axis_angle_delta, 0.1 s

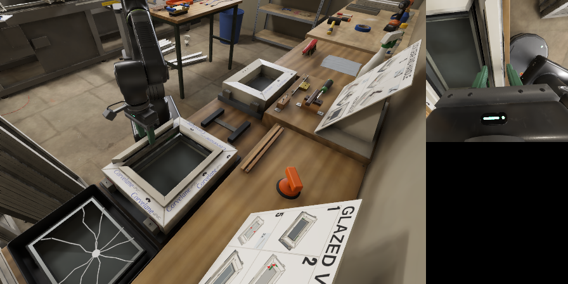R 409 -70 949, 0 0 -100, -87 -50 0, 42. Base. Camera 956 -68 1458, -63 28 -72, 38 93 4

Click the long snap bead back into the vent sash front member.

position: 0.0 0.0 0.0; gripper: 0.2
base: 0.0 0.0 0.0
